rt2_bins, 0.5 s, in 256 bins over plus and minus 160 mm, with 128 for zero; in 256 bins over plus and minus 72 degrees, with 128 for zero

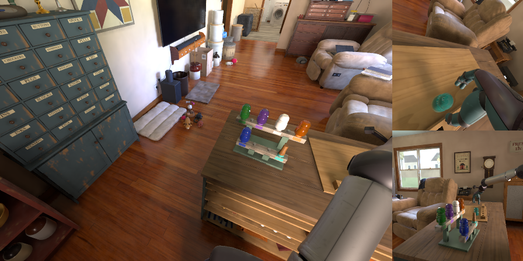R 704 -379 147, -1 0 -100, 71 -70 -1, 65, tips 15 7 124, 24 86 126, 6 87 126, -10 41 66, -21 39 59. Base. Camera 19 186 735, 66 30 -69, 41 -91 0

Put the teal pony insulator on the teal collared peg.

0 128 125 118 128 128 127 83 128 128 128 128 128 128 128 128 128 128 128 128 128 128 128 128 128 128
